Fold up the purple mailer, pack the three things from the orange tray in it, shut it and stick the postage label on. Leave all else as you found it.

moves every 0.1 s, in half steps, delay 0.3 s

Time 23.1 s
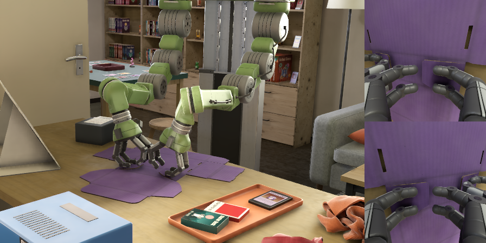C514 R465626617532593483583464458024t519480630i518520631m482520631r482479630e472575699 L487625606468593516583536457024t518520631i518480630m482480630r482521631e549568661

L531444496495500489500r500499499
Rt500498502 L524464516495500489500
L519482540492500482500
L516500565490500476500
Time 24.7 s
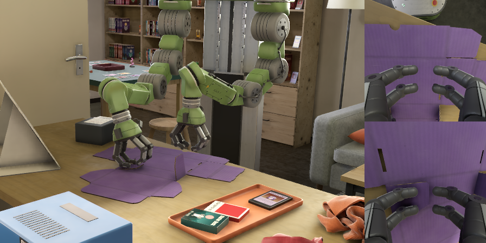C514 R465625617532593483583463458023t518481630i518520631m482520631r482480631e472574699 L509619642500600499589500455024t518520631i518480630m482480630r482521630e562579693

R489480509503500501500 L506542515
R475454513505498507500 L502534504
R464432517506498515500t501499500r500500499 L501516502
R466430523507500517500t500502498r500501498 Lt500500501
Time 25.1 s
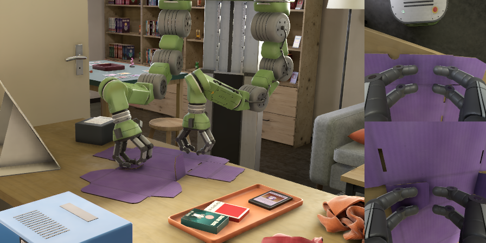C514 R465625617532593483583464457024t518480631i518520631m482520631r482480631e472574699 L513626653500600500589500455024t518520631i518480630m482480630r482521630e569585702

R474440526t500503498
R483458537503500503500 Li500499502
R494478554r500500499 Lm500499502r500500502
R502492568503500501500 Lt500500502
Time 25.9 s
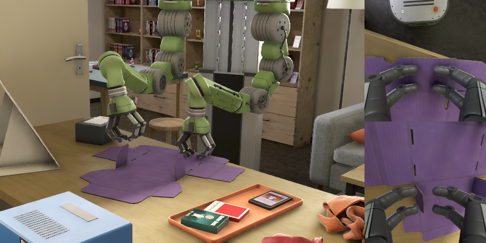C514 R457608631523597488586474456024t518480631i518520631m482520631r482480631e472571706 L513629653500600500589500455023t518520630i518481630m482481630r482520630e569586702

R508530581e526514572 Lt501500502m500498502
R508534581e526520572 Lr500500502
R508536581e527524571
R506536582e529520570 Lt500501502i500497503m500497502
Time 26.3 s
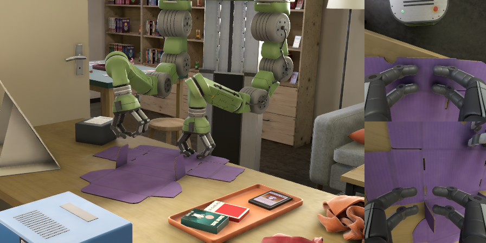C514 R459611648522597488586475456024t518480631i518520631m482520631r482480631e477576721 L513629653500600499589500455023t518520630i518481630m482481630r482520630e569586702

R508536581e532518571
R507534575e531516565
R507532564e529512555 Lt500502502r500500502
R505532543 Le504500505
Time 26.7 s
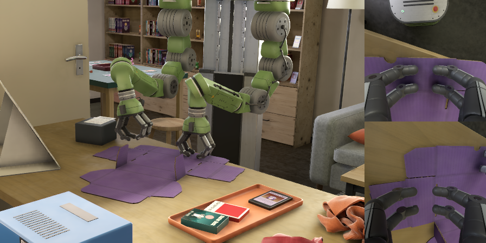C514 R460618665522597489587476456024t518480631i518520631m482520631r482480631e483580736 L513629653500600499589500455022t519519630i518481630m482481630r482520630e569587702

R505536522
R506532504 Lt499503502m500497502
R511518495 Li500496503
R515506494
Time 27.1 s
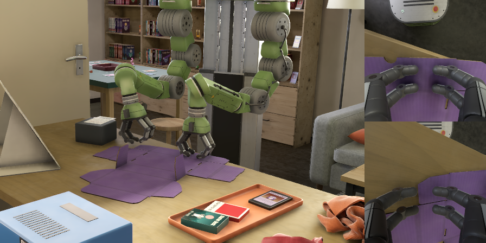C514 R462625678522597489587476456024t518480631i518520631m482520631r482480631e489583748 L513629653500600499589500455022t519519630i518481630m482480630r482520630e569586702

R517506493 Lt500503503
R513506495
R511506495 Li500495503m500496502
R509500496t500503500
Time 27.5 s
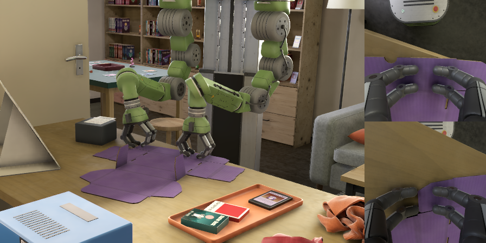C514 R464628678521597489587476456024t518480630i518520631m482520631r482480630e490585749 L513629653500600499589500455023t518520630i518481630m482480630r482520631e569586702

R511490495r500503500
R513478495t500505500
R516464491t500506499r500505499 Li500495503
R521460489t500507498r500507498 Lm500497502
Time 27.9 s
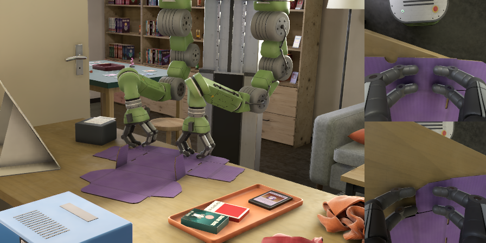C514 R464628678521597489587477456027t518477631i518520631m482520631r482477631e490585749 L513629653500600499589500455023t518520631i518481631m482480631r482520631e569586702

R529460486t500509497r500508497 Li500494503
R536464483t500510496r500509496
R544470480 Lt500501502
R549480477t500509498r500507498
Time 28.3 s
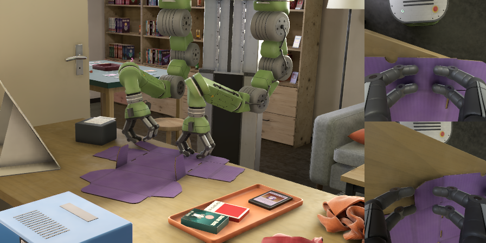C514 R466622677521597489587477456029t518475633i518520631m482520631r482476633e489582748 L513629653500600499589500455024t518521631i518481631m482480631r482520631e569586702

R551490477t500505500 Lt500500502
R549500477499500492500t500501502r500500503 Lr500500501
R547510478494500485500t500498503r500496504
R544524480491500478500t500495505r500494506 Lt501501501m500499501
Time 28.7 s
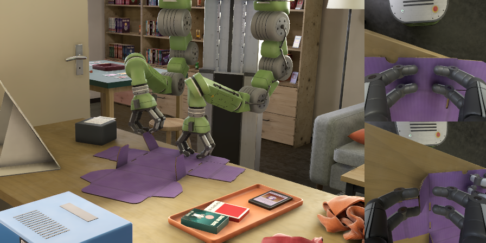C514 R472614674521597489587477456019t518485627i518520631m482520631r482485627e489579746 L513629653500600499589500455025t518521631i518480631m482479631r482520631e569586702

R540538481489500474500t500493506r500492506 Lr500501500
R532536482489500479500t500494504r500495502 Li500497502m500500501
R529540486r500497500
R523540488500500500500t500497500
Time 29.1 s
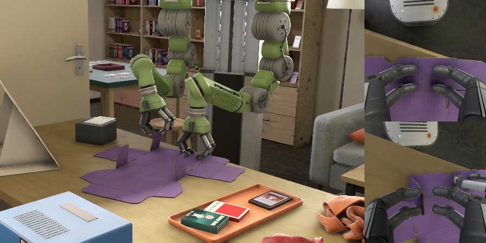C514 R482615669529595486585468458019t518485629i518520631m482520631r482485629e489583745 L513629653500600500589500455025t518520631i518479631m482479631r482519631e569586702

R520540490503500507500 Lt500500502
R515530494503502507500
R507516497
R504514500500500500500
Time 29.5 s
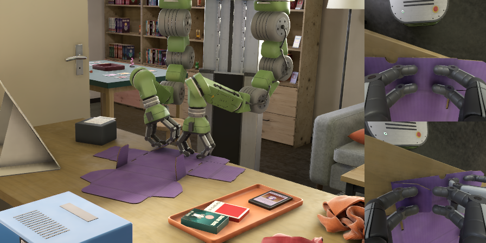C514 R488623666537591482582459459024t518480632i518520631m482520631r482480631e490589746 L513629653500600500589500454025t519520630i518479630m482479631r482520631e569586702

R504512500m500501500 Lt499500502i500497503m500500502
hold
L503506503
L505488502m500500501
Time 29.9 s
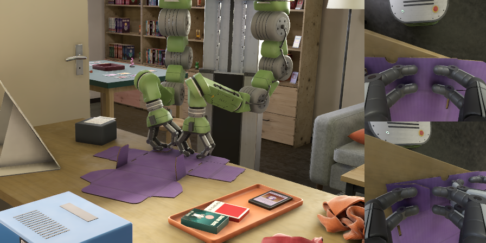C514 R489626665533593483583463458024t518480630i518519630m482519631r482481630e490590746 L513629653500600499589500455025t519520631i518479630m482479631r482520631e569586702

Ri500501500 L514478496501498502500
Rt500499502r500498501 L525474487502498506500t500500499m500500499
L547484478505500511500i500501499
Rt500499503 L569494467509500516500i500503498m500500499
